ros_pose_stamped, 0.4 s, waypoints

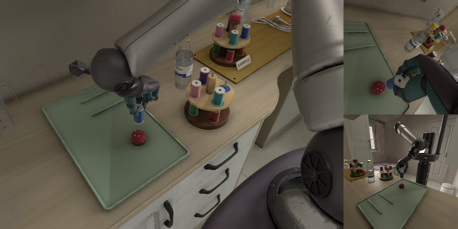R 505 22 143, 0 0 -100, 57 -82 0, 20, tips 15 30 124, 23 66 125, 7 64 125, -10 43 56, -22 42 51. Base. Camera 80 247 613, 54 -43 -72, -61 -79 2
pose: {position: {x: 0.5046, y: 0.0217, z: 0.1433}, orientation: {x: -0.954, y: -0.301, z: -0.002, w: 0.000}}
gripper: {position: 0.0204}
thumb: {thumb_x: 0.0151, thumb_y: 0.0295, thumb_z: 0.1237}
index: {index_x: 0.0235, index_y: 0.0659, index_z: 0.1248}
middle: {middle_x: 0.0066, middle_y: 0.0639, middle_z: 0.1249}
ring: {ring_x: -0.0102, ring_y: 0.0430, ring_z: 0.0558}
little: {little_x: -0.0219, little_y: 0.0420, little_z: 0.0505}
base: {forward: 0.0000, left: 0.0000, turn_left: 0.000}

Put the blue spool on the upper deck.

pose: {position: {x: 0.4862, y: -0.0901, z: 0.1872}, orientation: {x: -0.954, y: -0.300, z: -0.001, w: 0.000}}
gripper: {position: 0.0059}
thumb: {thumb_x: 0.0155, thumb_y: 0.0396, thumb_z: 0.1208}
index: {index_x: 0.0226, index_y: 0.0604, index_z: 0.1239}
middle: {middle_x: 0.0065, middle_y: 0.0602, middle_z: 0.1233}
ring: {ring_x: -0.0102, ring_y: 0.0436, ring_z: 0.0554}
little: {little_x: -0.0215, little_y: 0.0420, little_z: 0.0504}
base: {forward: -0.0002, left: 0.0001, turn_left: 0.000}
